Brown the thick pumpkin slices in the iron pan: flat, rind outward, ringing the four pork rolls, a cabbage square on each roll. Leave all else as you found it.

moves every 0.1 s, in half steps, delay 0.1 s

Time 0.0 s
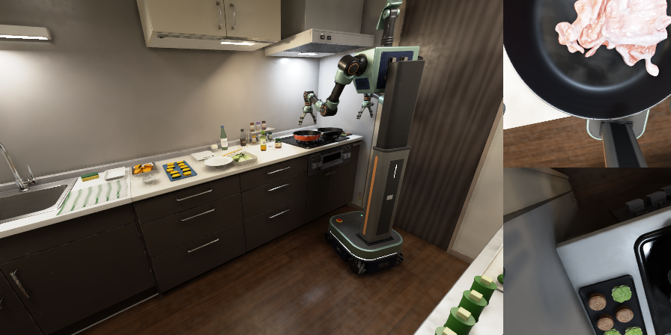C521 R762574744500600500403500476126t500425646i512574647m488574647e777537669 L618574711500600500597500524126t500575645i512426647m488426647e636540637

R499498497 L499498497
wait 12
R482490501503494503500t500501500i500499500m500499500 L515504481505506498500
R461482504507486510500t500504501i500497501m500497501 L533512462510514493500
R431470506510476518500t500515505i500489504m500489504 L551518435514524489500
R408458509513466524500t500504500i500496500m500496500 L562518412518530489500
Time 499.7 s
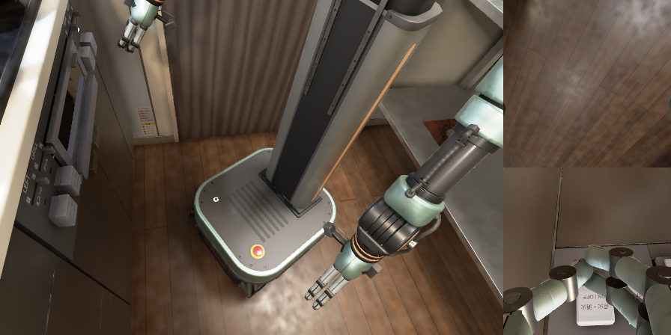C555 R430621426444582487522500403000t500496645i512506646m488504647e504508454 L568655288498599486579510561126t500575645i512426647m488426647e587523318

hold
hold
hold
hold
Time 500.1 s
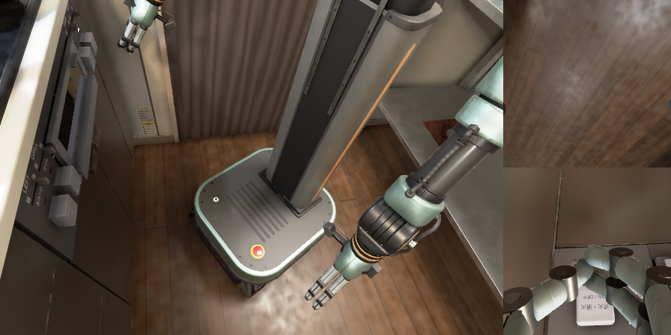C555 R430621426444582487522500403000t500496645i512506646m488504647e504508454 L568655288498599486579510561126t500575645i512426647m488426647e587523318

hold
hold
hold
hold
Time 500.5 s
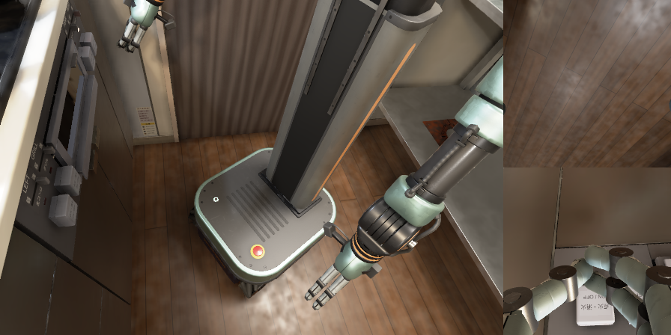C555 R430621426444582487522500403000t500496645i512506646m488504647e504508454 L568655288498599486579510561126t500575645i512426647m488426647e587523318

hold
hold
hold
hold
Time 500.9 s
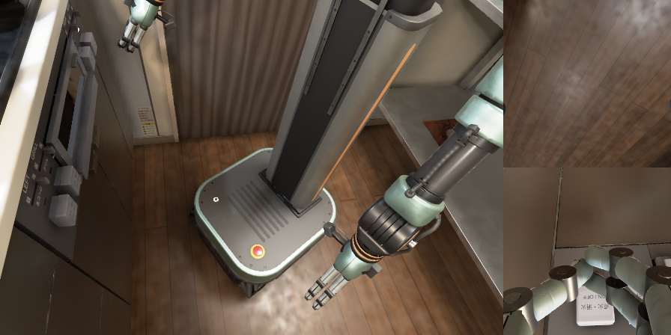C555 R430621426444582487522500403000t500496645i512506646m488504647e504508454 L568655288498599486579510561126t500575645i512426647m488426647e587523318

hold
hold
hold
hold
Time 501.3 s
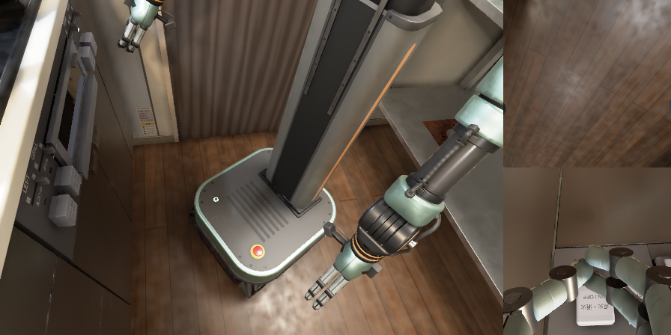C555 R430621426444582487522500403000t500496645i512506646m488504647e504508454 L568655288498599486579510561126t500575645i512426647m488426647e587523318

hold
hold
hold
hold
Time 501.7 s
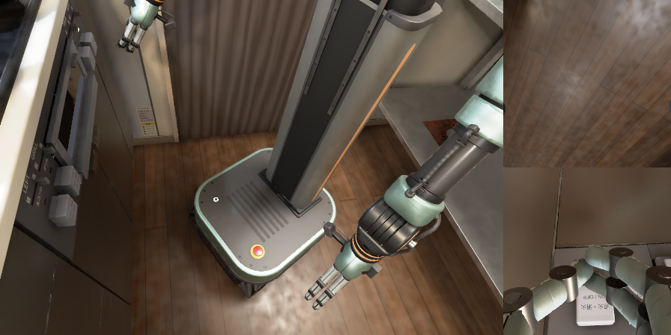C555 R430621426444582487522500403000t500496645i512506646m488504647e504508454 L568655288498599486579510561126t500575645i512426647m488426647e587523318

hold
hold
hold
hold
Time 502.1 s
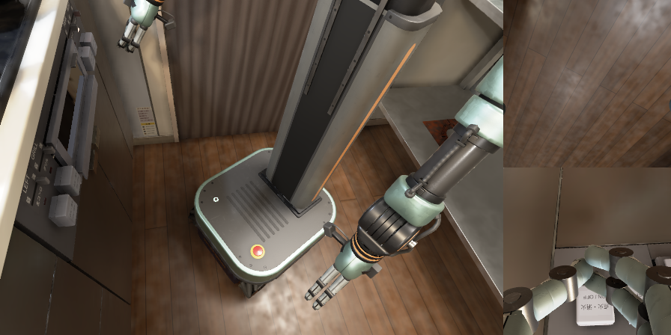C555 R430621426444582487522500403000t500496645i512506646m488504647e504508454 L568655288498599486579510561126t500575645i512426647m488426647e587523318

hold
hold
hold
hold
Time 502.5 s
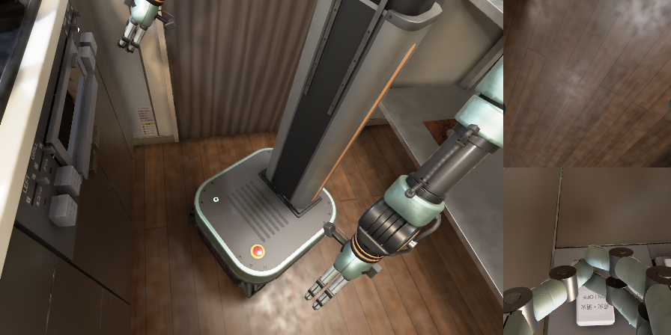C555 R430621426444582487522500403000t500496645i512506646m488504647e504508454 L568655288498599486579510561126t500575645i512426647m488426647e587523318

hold
hold
hold
hold
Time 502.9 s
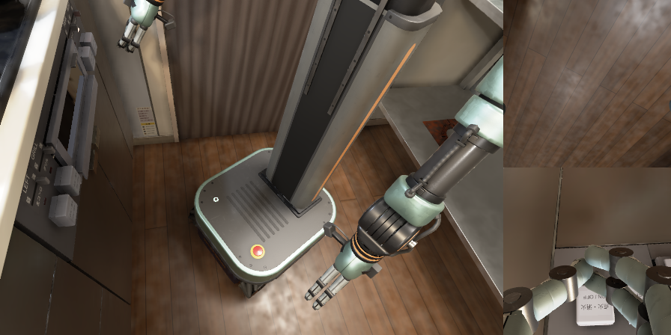C555 R430621426444582487522500403000t500496645i512506646m488504647e504508454 L568655288498599486579510561126t500575645i512426647m488426647e587523318

hold
hold
hold
hold
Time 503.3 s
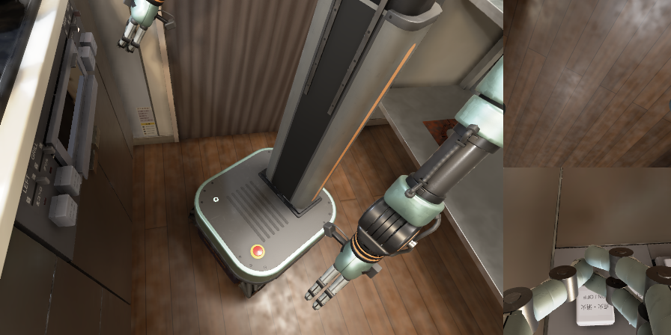C555 R430621426444582487522500403000t500496645i512506646m488504647e504508454 L568655288498599486579510561126t500575645i512426647m488426647e587523318

hold
hold
hold
hold
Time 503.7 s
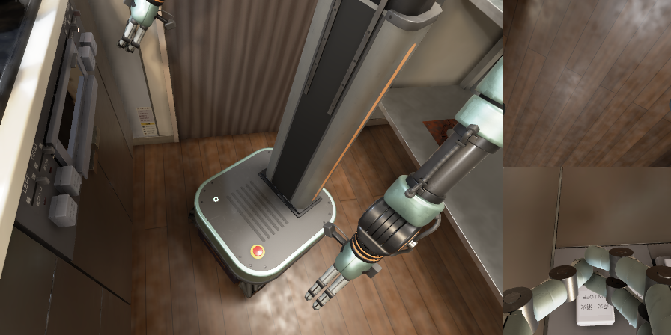C555 R430621426444582487522500403000t500496645i512506646m488504647e504508454 L568655288498599486579510561126t500575645i512426647m488426647e587523318

hold
hold
hold
hold
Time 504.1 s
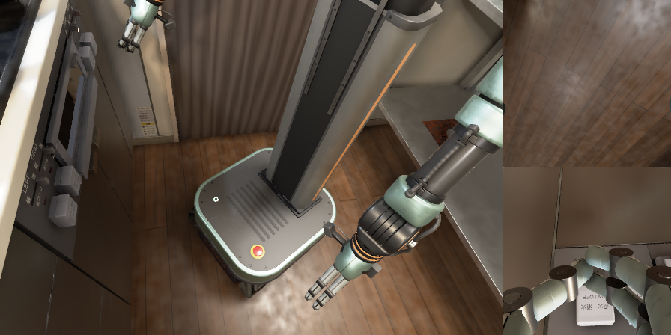C555 R430621426444582487522500403000t500496645i512506646m488504647e504508454 L568655288498599486579510561126t500575645i512426647m488426647e587523318

hold
hold
hold
hold
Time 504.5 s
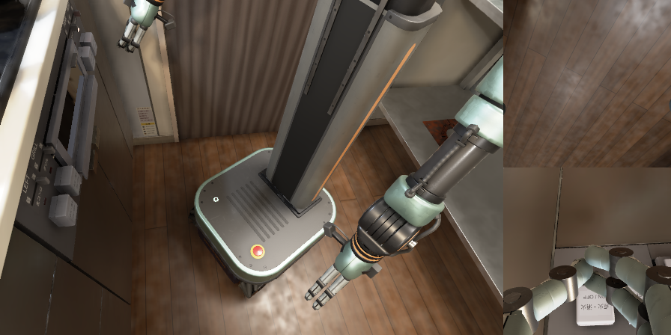C555 R430621426444582487522500403000t500496645i512506646m488504647e504508454 L568655288498599486579510561126t500575645i512426647m488426647e587523318

hold
hold
hold
hold
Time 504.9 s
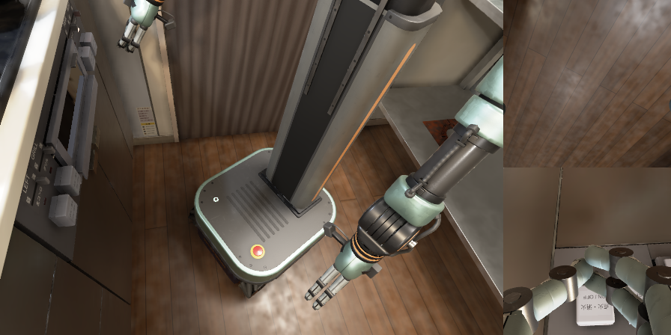C555 R430621426444582487522500403000t500496645i512506646m488504647e504508454 L568655288498599486579510561126t500575645i512426647m488426647e587523318

hold
hold
hold
hold
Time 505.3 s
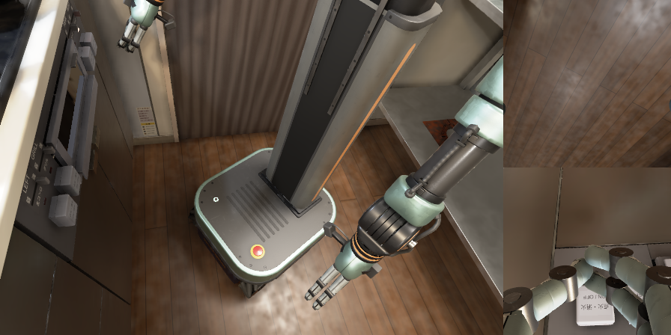C555 R430621426444582487522500403000t500496645i512506646m488504647e504508454 L568655288498599486579510561126t500575645i512426647m488426647e587523318

hold
hold
hold
hold
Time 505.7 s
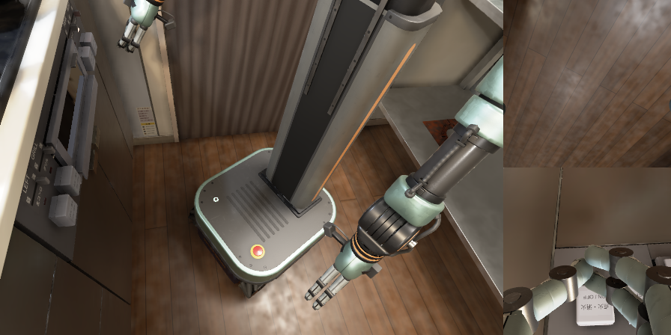C555 R430621426444582487522500403000t500496645i512506646m488504647e504508454 L568655288498599486579510561126t500575645i512426647m488426647e587523318

hold
hold
hold
hold
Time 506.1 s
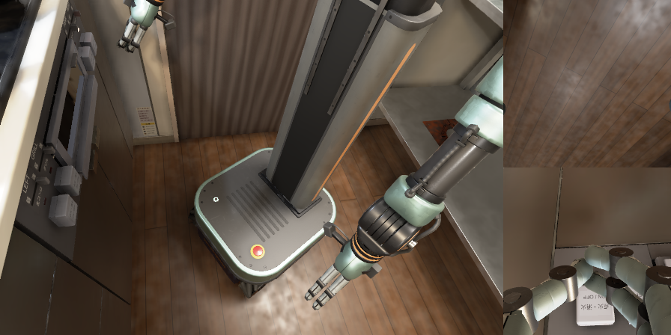C555 R430621426444582487522500403000t500496645i512506646m488504647e504508454 L568655288498599486579510561126t500575645i512426647m488426647e587523318

hold
hold
hold
hold
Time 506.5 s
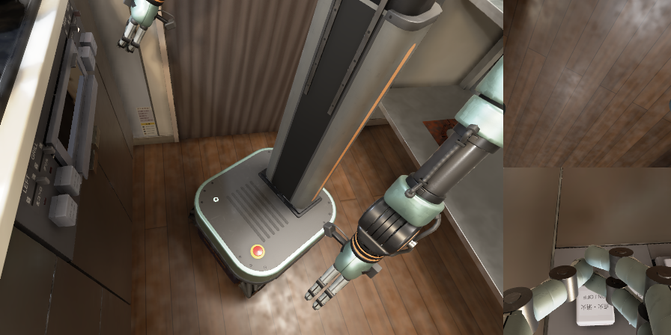C555 R430621426444582487522500403000t500496645i512506646m488504647e504508454 L568655288498599486579510561126t500575645i512426647m488426647e587523318

hold
hold
hold
hold
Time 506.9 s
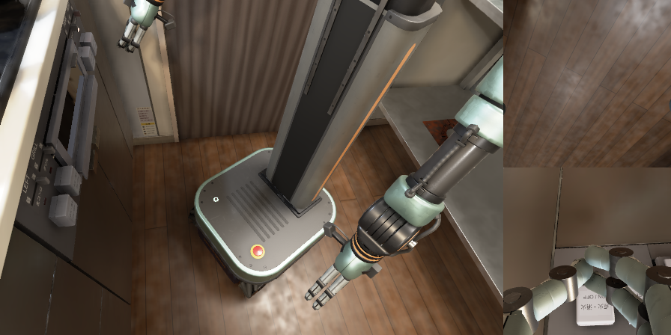C555 R430621426444582487522500403000t500496645i512506646m488504647e504508454 L568655288498599486579510561126t500575645i512426647m488426647e587523318

hold
hold
hold
hold
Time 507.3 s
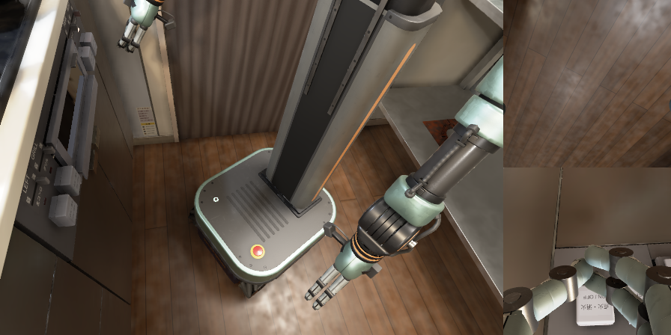C555 R430621426444582487522500403000t500496645i512506646m488504647e504508454 L568655288498599486579510561126t500575645i512426647m488426647e587523318

hold
hold
hold
hold
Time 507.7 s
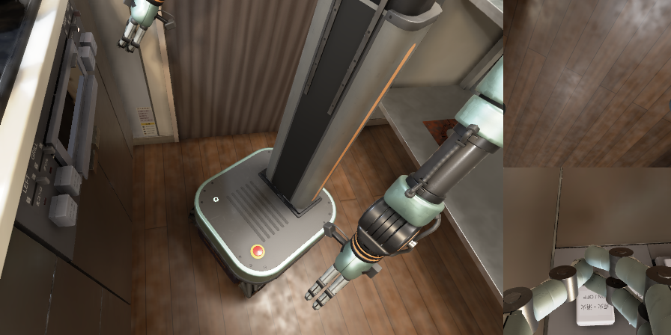C555 R430621426444582487522500403000t500496645i512506646m488504647e504508454 L568655288498599486579510561126t500575645i512426647m488426647e587523318

hold
hold
hold
hold
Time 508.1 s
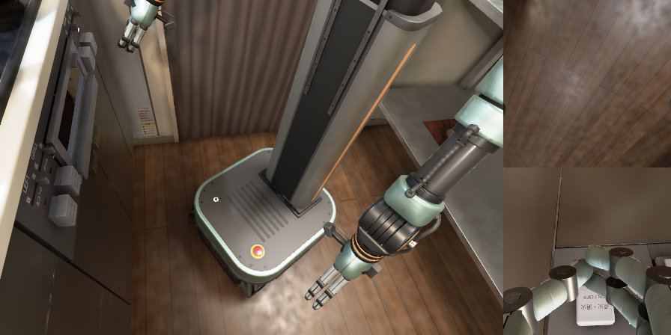C555 R430621426444582487522500403000t500496645i512506646m488504647e504508454 L568655288498599486579510561126t500575645i512426647m488426647e587523318

hold
hold
hold
hold
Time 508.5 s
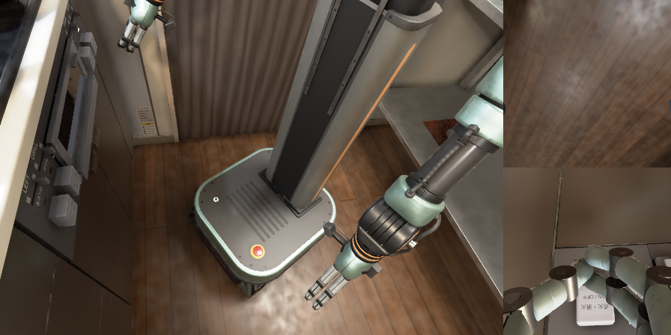C555 R430621426444582487522500403000t500496645i512506646m488504647e504508454 L568655288498599486579510561126t500575645i512426647m488426647e587523318

hold
hold
hold
hold
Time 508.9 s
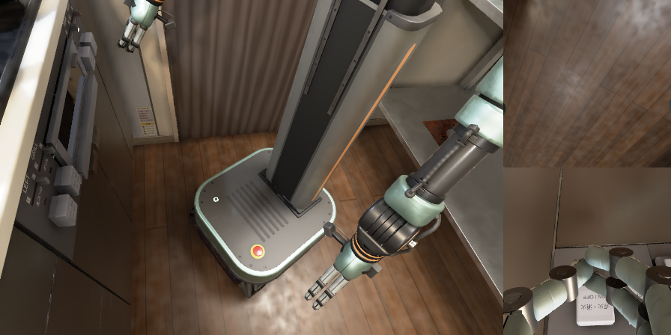C555 R430621426444582487522500403000t500496645i512506646m488504647e504508454 L568655288498599486579510561126t500575645i512426647m488426647e587523318

hold
hold
hold
hold
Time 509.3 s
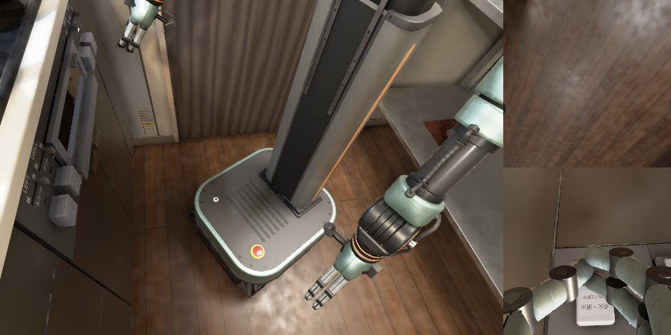C555 R430621426444582487522500403000t500496645i512506646m488504647e504508454 L568655288498599486579510561126t500575645i512426647m488426647e587523318

hold
hold
hold
hold
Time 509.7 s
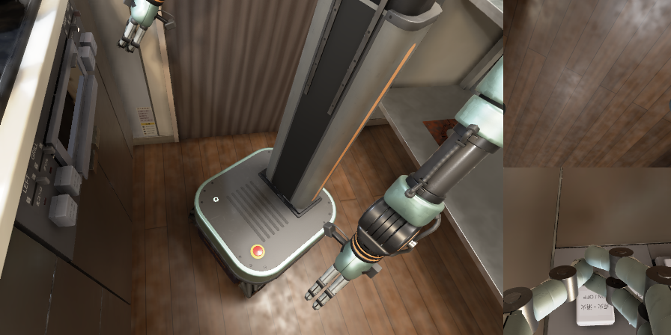C555 R430621426444582487522500403000t500496645i512506646m488504647e504508454 L568655288498599486579510561126t500575645i512426647m488426647e587523318

hold
hold
hold
hold
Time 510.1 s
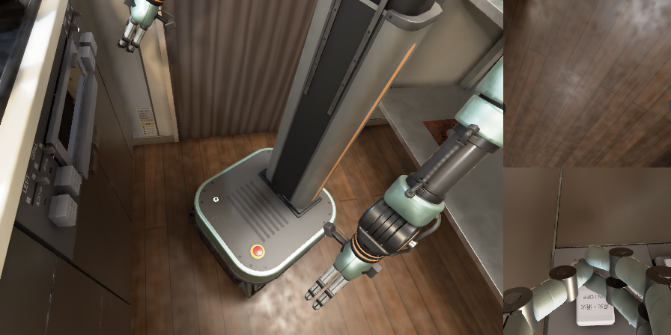C555 R430621426444582487522500403000t500496645i512506646m488504647e504508454 L568655288498599486579510561126t500575645i512426647m488426647e587523318

hold
hold
hold
hold
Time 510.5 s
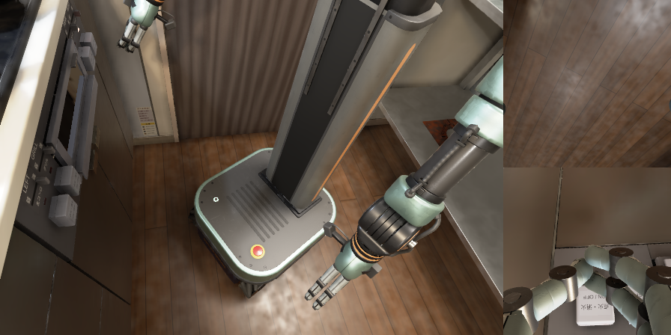C555 R430621426444582487522500403000t500496645i512506646m488504647e504508454 L568655288498599486579510561126t500575645i512426647m488426647e587523318

hold
hold
hold
hold
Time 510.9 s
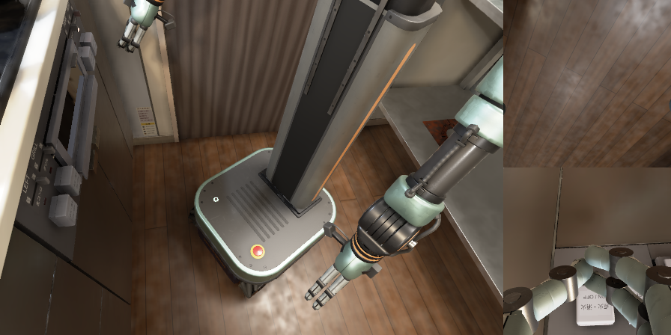C555 R430621426444582487522500403000t500496645i512506646m488504647e504508454 L568655288498599486579510561126t500575645i512426647m488426647e587523318

hold
hold
hold
hold
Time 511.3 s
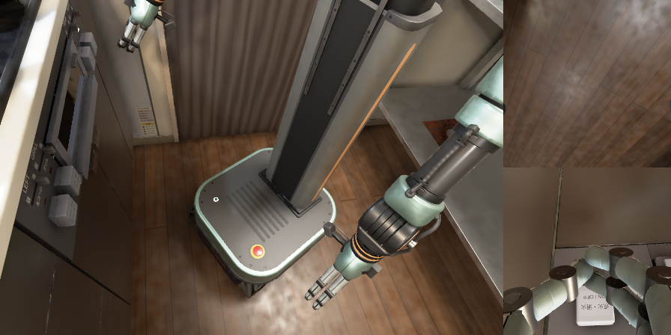C555 R430621426444582487522500403000t500496645i512506646m488504647e504508454 L568655288498599486579510561126t500575645i512426647m488426647e587523318

hold
hold
hold
hold
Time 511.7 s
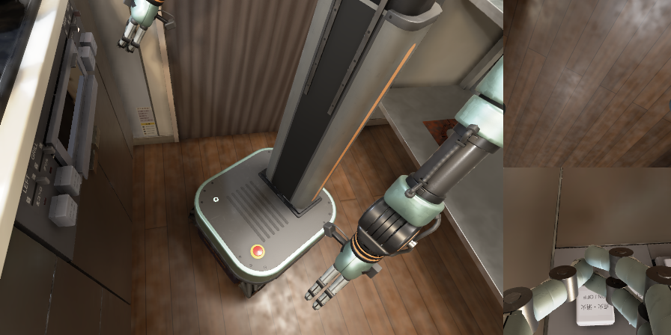C555 R430621426444582487522500403000t500496645i512506646m488504647e504508454 L568655288498599486579510561126t500575645i512426647m488426647e587523318

hold
hold
hold
hold
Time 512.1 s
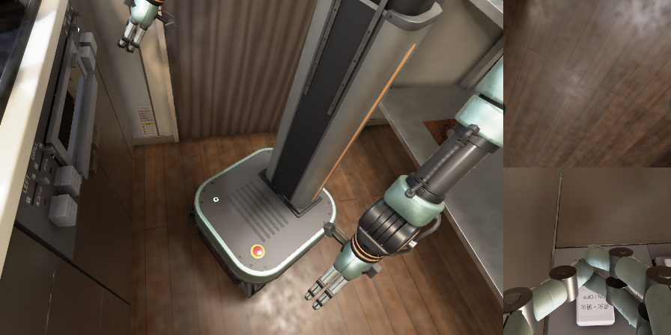C555 R430621426444582487522500403000t500496645i512506646m488504647e504508454 L568655288498599486579510561126t500575645i512426647m488426647e587523318

hold
hold
hold
hold
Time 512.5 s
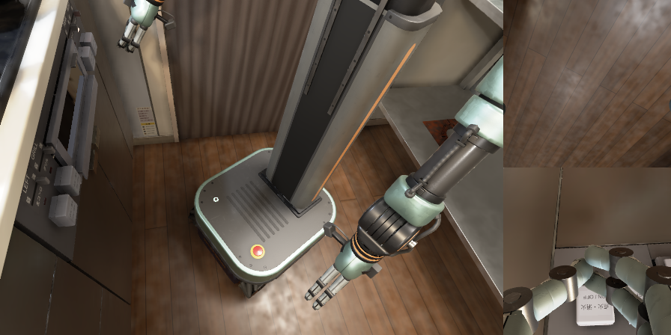C555 R430621426444582487522500403000t500496645i512506646m488504647e504508454 L568655288498599486579510561126t500575645i512426647m488426647e587523318

hold
hold
hold
hold
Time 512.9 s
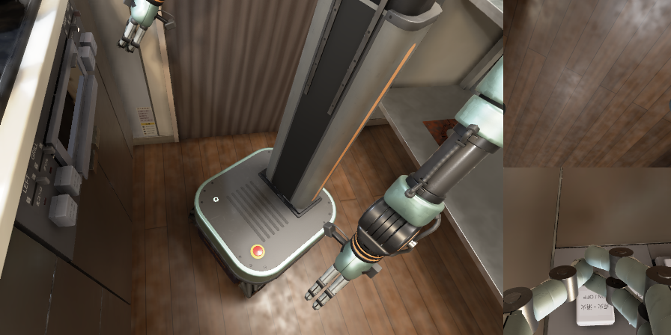C555 R430621426444582487522500403000t500496645i512506646m488504647e504508454 L568655288498599486579510561126t500575645i512426647m488426647e587523318

hold
hold
hold
hold
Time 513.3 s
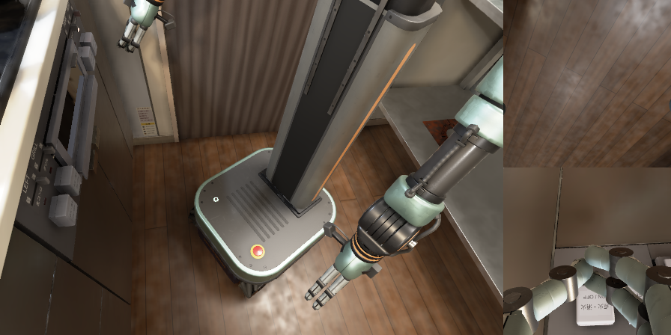C555 R430621426444582487522500403000t500496645i512506646m488504647e504508454 L568655288498599486579510561126t500575645i512426647m488426647e587523318

hold
hold
hold
hold
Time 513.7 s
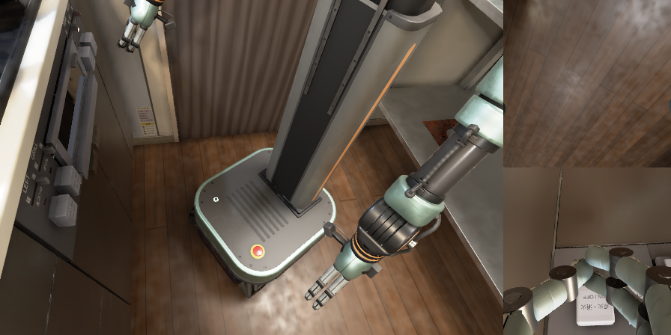C555 R430621426444582487522500403000t500496645i512506646m488504647e504508454 L568655288498599486579510561126t500575645i512426647m488426647e587523318

hold
hold
hold
hold
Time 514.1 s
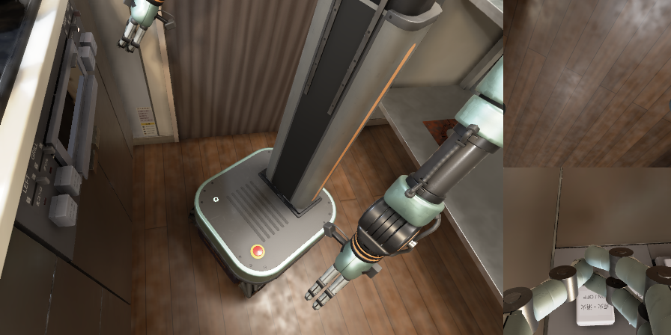C555 R430621426444582487522500403000t500496645i512506646m488504647e504508454 L568655288498599486579510561126t500575645i512426647m488426647e587523318

hold
hold
hold
hold
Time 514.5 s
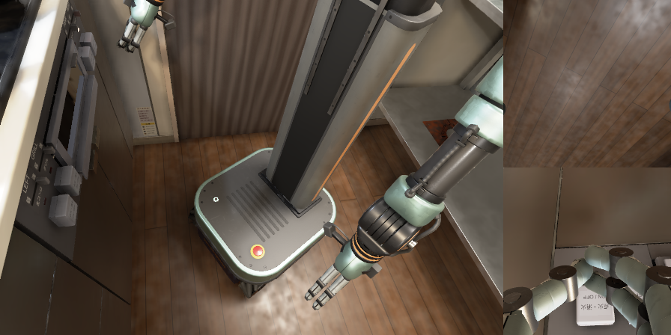C555 R430621426444582487522500403000t500496645i512506646m488504647e504508454 L568655288498599486579510561126t500575645i512426647m488426647e587523318

hold
hold
hold
hold
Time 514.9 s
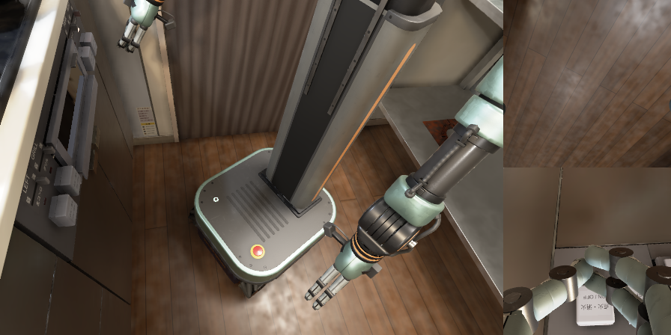C555 R430621426444582487522500403000t500496645i512506646m488504647e504508454 L568655288498599486579510561126t500575645i512426647m488426647e587523318

hold
hold
hold
hold
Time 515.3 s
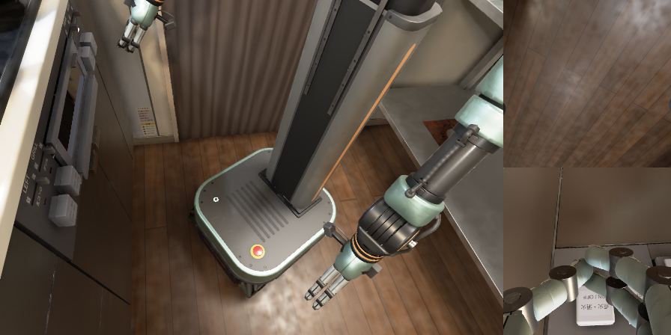C555 R430621426444582487522500403000t500496645i512506646m488504647e504508454 L568655288498599486579510561126t500575645i512426647m488426647e587523318

hold
hold
hold
hold
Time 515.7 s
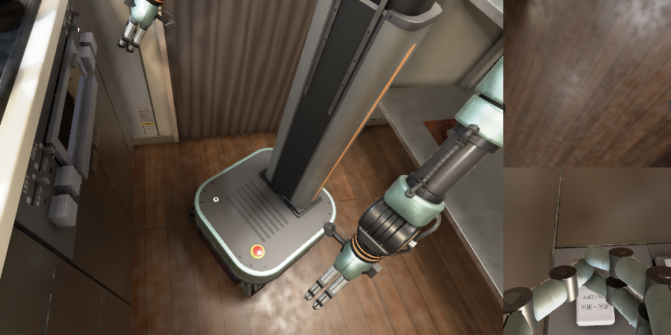C555 R430621426444582487522500403000t500496645i512506646m488504647e504508454 L568655288498599486579510561126t500575645i512426647m488426647e587523318

hold
hold
hold
hold
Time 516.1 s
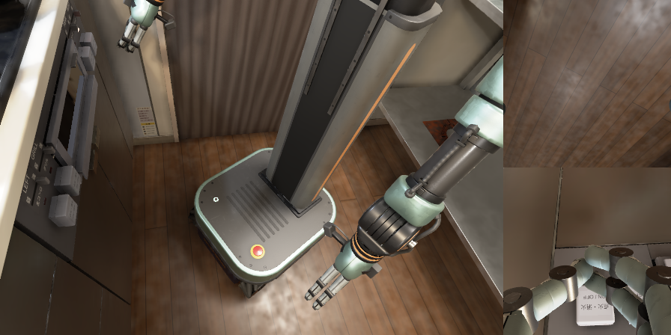C555 R430621426444582487522500403000t500496645i512506646m488504647e504508454 L568655288498599486579510561126t500575645i512426647m488426647e587523318

hold
hold
hold
hold
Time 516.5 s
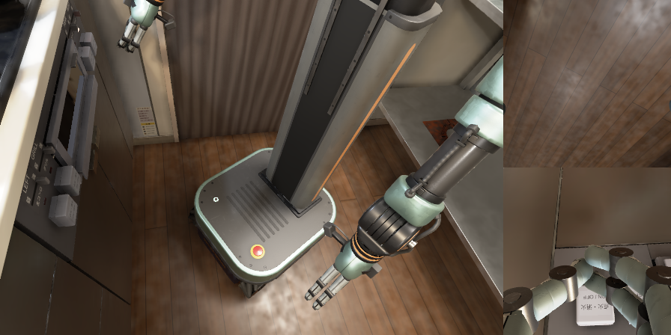C555 R430621426444582487522500403000t500496645i512506646m488504647e504508454 L568655288498599486579510561126t500575645i512426647m488426647e587523318

hold
hold
hold
hold
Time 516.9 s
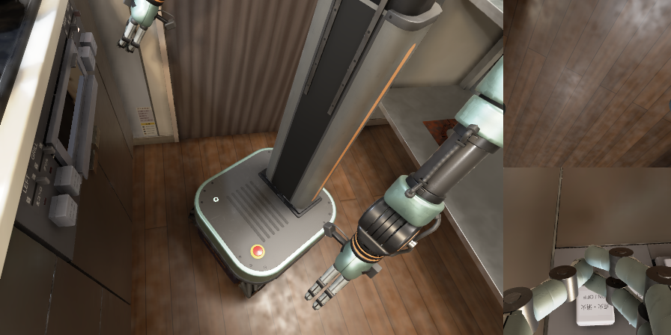C555 R430621426444582487522500403000t500496645i512506646m488504647e504508454 L568655288498599486579510561126t500575645i512426647m488426647e587523318

hold
hold
hold
hold
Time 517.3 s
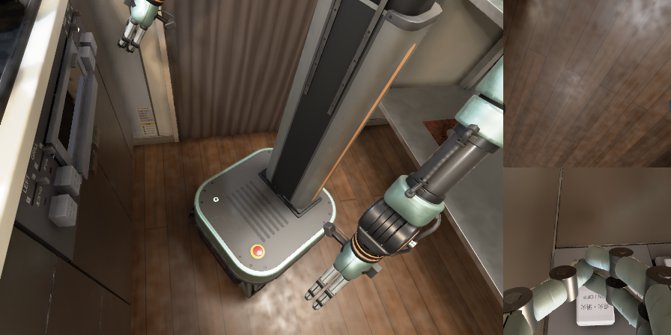C555 R430621426444582487522500403000t500496645i512506646m488504647e504508454 L568655288498599486579510561126t500575645i512426647m488426647e587523318

hold
hold
hold
hold
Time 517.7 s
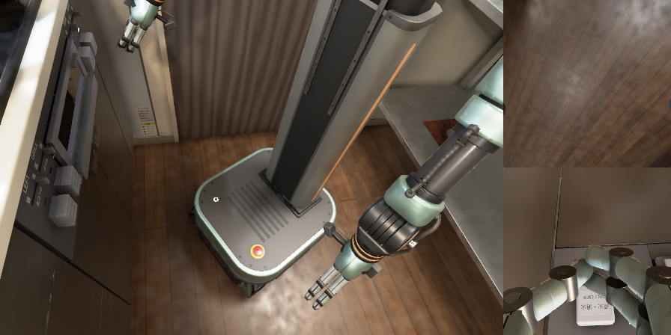C555 R430621426444582487522500403000t500496645i512506646m488504647e504508454 L568655288498599486579510561126t500575645i512426647m488426647e587523318

hold
hold
hold
hold
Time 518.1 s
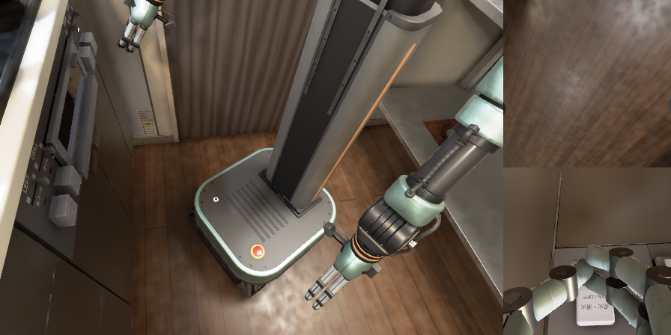C555 R430621426444582487522500403000t500496645i512506646m488504647e504508454 L568655288498599486579510561126t500575645i512426647m488426647e587523318

hold
hold
hold
hold
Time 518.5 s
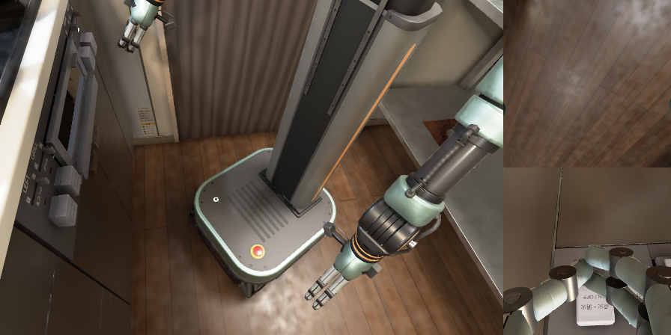C555 R430621426444582487522500403000t500496645i512506646m488504647e504508454 L568655288498599486579510561126t500575645i512426647m488426647e587523318

hold
hold
hold
hold
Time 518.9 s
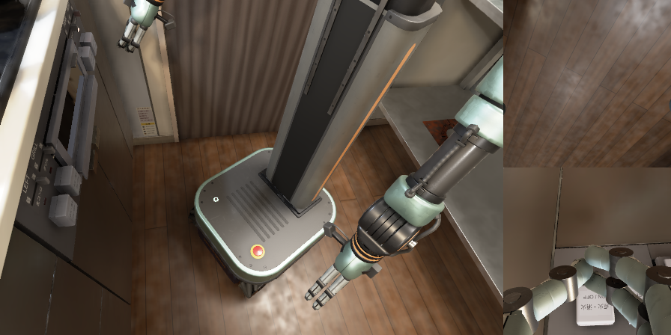C555 R430621426444582487522500403000t500496645i512506646m488504647e504508454 L568655288498599486579510561126t500575645i512426647m488426647e587523318

hold
hold
hold
hold
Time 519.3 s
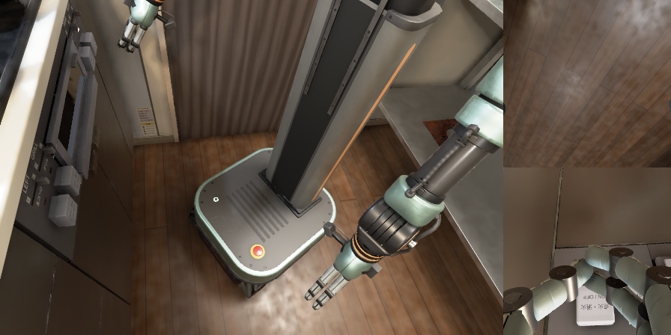C555 R430621426444582487522500403000t500496645i512506646m488504647e504508454 L568655288498599486579510561126t500575645i512426647m488426647e587523318

hold
hold
hold
hold
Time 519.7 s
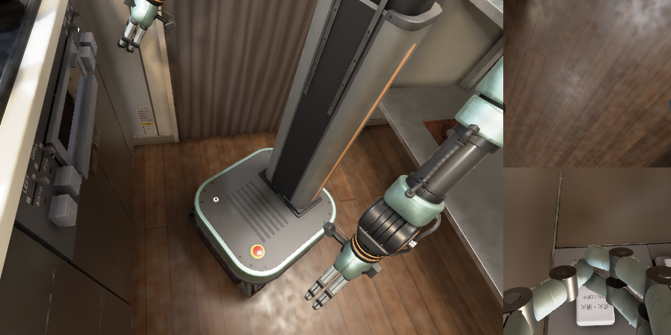C555 R430621426444582487522500403000t500496645i512506646m488504647e504508454 L568655288498599486579510561126t500575645i512426647m488426647e587523318

hold
hold
hold
hold
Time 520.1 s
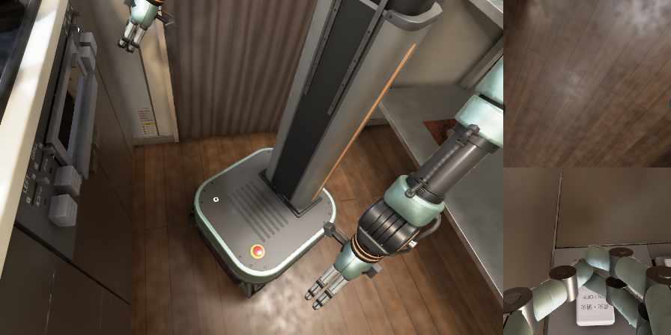C555 R430621426444582487522500403000t500496645i512506646m488504647e504508454 L568655288498599486579510561126t500575645i512426647m488426647e587523318

hold
hold
hold
hold
